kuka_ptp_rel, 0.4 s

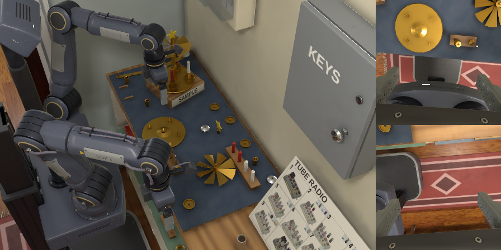R joints 40 -20 2 97 -15 91 -40, 211 -441 339, 0 0 -100, 0 -100 0, 110. L joints -38 20 4 85 -16 88 44, 376 22 326, 0 0 -100, 0 -100 0, 110. Torso joints 498. Base. Camera 34 -1103 1386, 25 64 -73, 92 -40 -3

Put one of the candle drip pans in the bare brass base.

R: PTP_REL {A1 0.00, A2 -0.05, A3 -0.02, A4 0.07, A5 -0.01, A6 -0.01, A7 -0.01}
L: PTP_REL {A1 3.98, A2 2.92, A3 -1.54, A4 -0.93, A5 -0.84, A6 -3.18, A7 -4.62}
L: GRIP(64.6)
SET_base({forward -0.4, left 0.0, turn_left 0.01})
